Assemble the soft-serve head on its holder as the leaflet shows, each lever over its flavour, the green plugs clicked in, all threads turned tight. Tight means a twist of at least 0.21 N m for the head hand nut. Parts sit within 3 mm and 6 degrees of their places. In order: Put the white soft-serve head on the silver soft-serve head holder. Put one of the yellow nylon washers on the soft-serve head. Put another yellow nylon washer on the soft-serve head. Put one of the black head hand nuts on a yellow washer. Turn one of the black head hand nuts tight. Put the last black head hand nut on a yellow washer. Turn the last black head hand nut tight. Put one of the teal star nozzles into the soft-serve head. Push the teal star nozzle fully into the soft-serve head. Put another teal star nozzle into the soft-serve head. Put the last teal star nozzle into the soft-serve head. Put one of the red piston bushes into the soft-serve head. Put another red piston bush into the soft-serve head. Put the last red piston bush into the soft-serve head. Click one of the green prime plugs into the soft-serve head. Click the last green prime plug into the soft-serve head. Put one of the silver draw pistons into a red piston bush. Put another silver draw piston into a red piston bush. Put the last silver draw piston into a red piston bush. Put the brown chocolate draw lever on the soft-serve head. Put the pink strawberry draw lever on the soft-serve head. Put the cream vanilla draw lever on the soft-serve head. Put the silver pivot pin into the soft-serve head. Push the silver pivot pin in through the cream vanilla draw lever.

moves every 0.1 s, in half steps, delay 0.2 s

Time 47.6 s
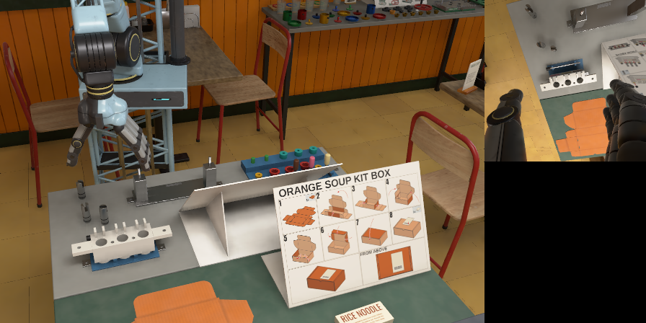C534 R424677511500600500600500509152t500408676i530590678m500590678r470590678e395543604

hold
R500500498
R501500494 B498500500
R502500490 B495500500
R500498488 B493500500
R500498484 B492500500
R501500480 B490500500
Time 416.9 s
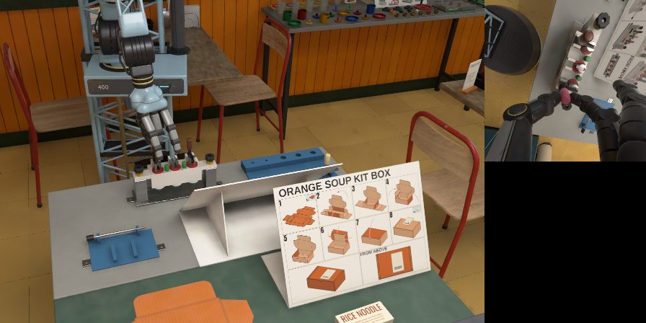C534 R440701575509599493560489421011t500481675i530595676m500516677r470595676e407538642

R500510500
R500512500
R498512500
R498510500
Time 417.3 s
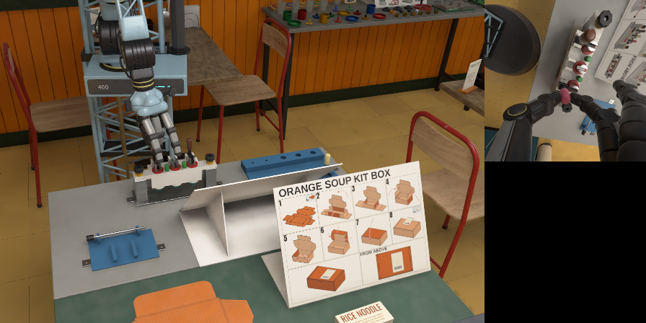C534 R440704575509599493560489421011t500481675i530595676m500516677r470595676e408539639

R500510500
R500510500
R500506500
hold
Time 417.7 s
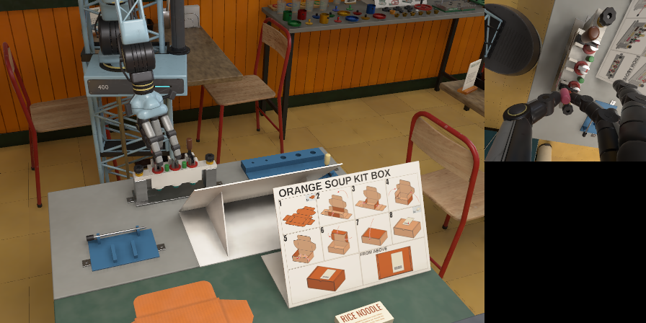C534 R440706575509599493560489421011t500481675i530595676m500516677r470595676e408539637

hold
R500500500
hold
hold
hold
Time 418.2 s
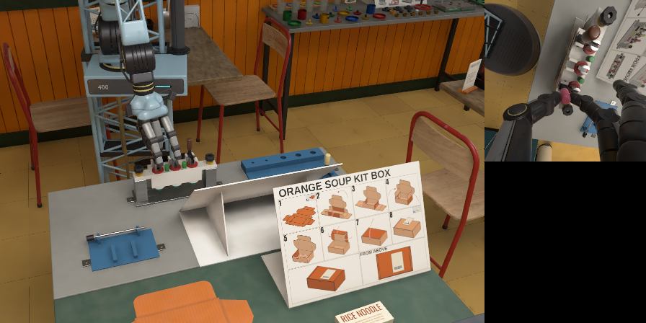C534 R440706575509599493560489421011t500481675i530595676m500516678r470595676e408539637

hold
Rt500505498m500491497
Rt500501500m500499500
Rt500499500m500501500
hold
Rt500499500
Rt500499500m500501500
Rt500496500m500503500
hold
Ri500504498m500503500r500504498
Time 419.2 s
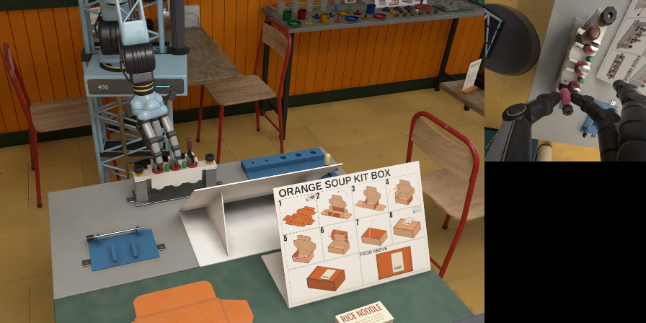C534 R440706575509599493560489421016t500479675i530595676m500518678r470595676e408539637

Ri500516492m500503500r500516491
R500490500t500499501i500517491r500520489
R500468500i500516490r500519488
R512448504500504500500t500498501i500513490m500502500r500514489
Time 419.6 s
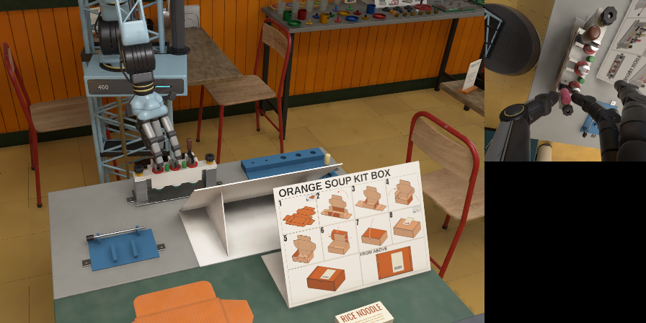C534 R440706575509599493560489421023t500476675i530604672m500522678r470604671e408539638

R535434507502510500500i500512490r500506495
R563444512504518501500i500509493r500504497
R587474515504524501500i500506496
R598502519504528499500r500505496
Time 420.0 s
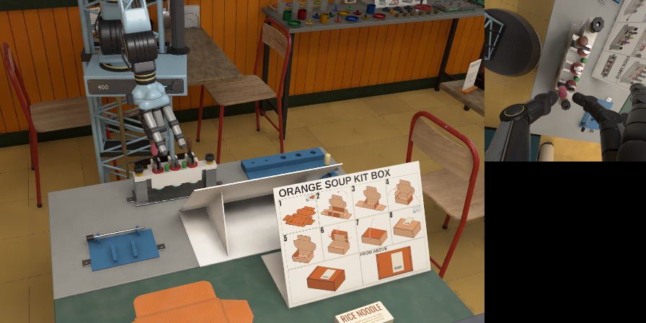C534 R445695576508599493556490418026t500474676i530620660m500524678r470618663e408536649

R602516520504530499500r500505495
R602518520504530499500r500504496
R604520520504530499500i500501499r500504496
R602520520504530499500r500503497
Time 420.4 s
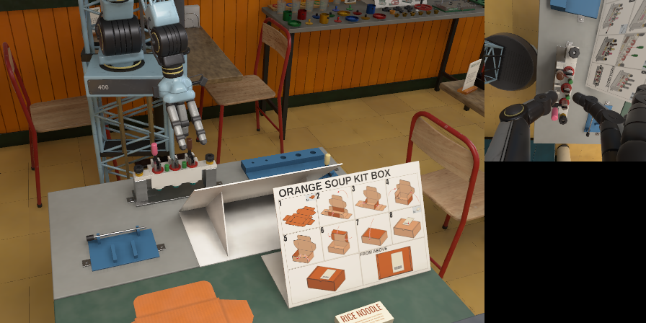C534 R466695580507600494537492407027t500474676i530624658m500524678r470621660e418538645

R602518520504528501500
R602516520502528500500i500502498
R602518520502530498500r500503497
R602518520502530498500
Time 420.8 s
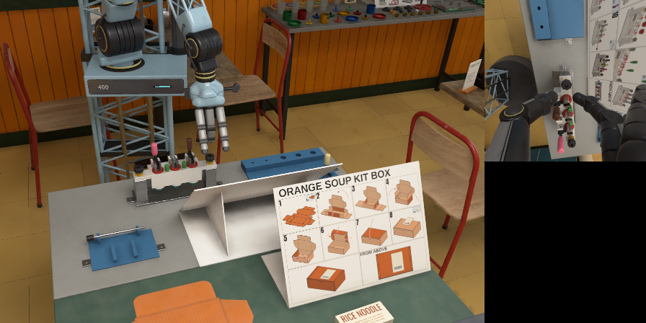C534 R488699585505600496515495401027t500474676i530623659m500524678r470620661e432543640

R600518520502530498500r500503497
R602518520502530498500r500503497
R602518520502530500500r500503497
R602518520502528500500r500503497
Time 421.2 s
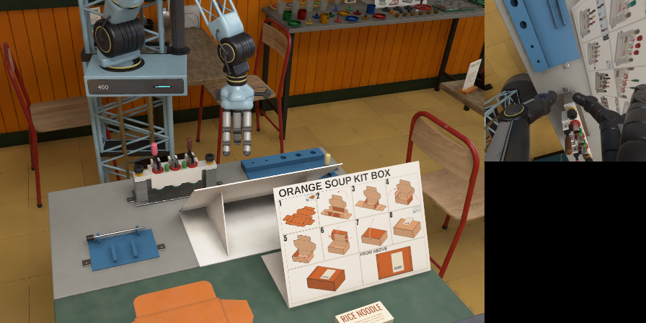C534 R510703589504600497492497400027t500474676i530623659m500524678r470618663e447549639

R602520520502528500500
R602518520502530498500r500505496
R602518520502530498500
R602518520502528500500r500505496
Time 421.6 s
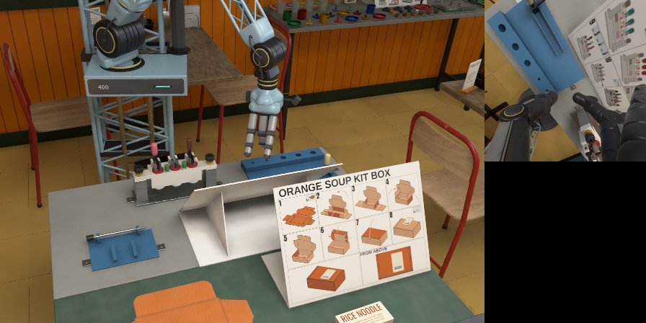C534 R532707594502600498470499405027t500474676i530623659m500524678r470616665e463557640

R602520520502528500500r500505496
R600520520500530500500r500504496
R600518522500530500500
R602518520502530500500r500504496
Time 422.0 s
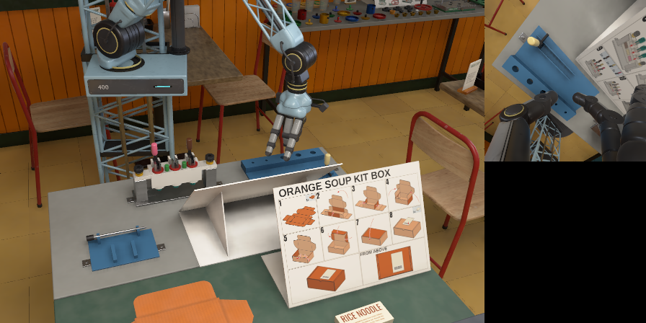C534 R555712598501600499450500414027t500474676i530623659m500524678r470621660e478568643

R600518518502528500500
R583522515500524500500
R549524512500514498500
R521524505500506498500
